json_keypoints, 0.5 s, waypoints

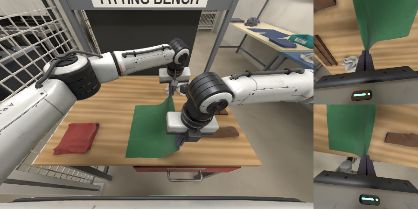R 303 -84 980, 3 5 -100, 0 -100 -5, 2. L 582 -82 979, 28 -5 -96, 0 100 -5, 2. Base. Head 0 49. Camera 148 0 1372, 66 0 -75, 0 -100 0
{"right": {"points": [299.2, -90.1, 1100.0, 303.0, -72.5, 980.9, 303.1, -94.9, 979.7]}, "left": {"points": [548.7, -76.3, 1093.7, 582.2, -71.1, 978.0, 582.2, -93.4, 979.2]}, "base": [0.0, 0.0, 0.000], "head": [-0.001, 0.850]}

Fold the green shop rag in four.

{"right": {"points": [299.2, -66.7, 1103.2, 302.1, -53.2, 983.5, 302.1, -75.7, 983.1]}, "left": {"points": [550.0, -53.3, 1097.2, 581.3, -51.1, 980.8, 581.4, -73.3, 982.5]}, "base": [-0.1, -0.1, 0.000], "head": [-0.001, 0.849]}
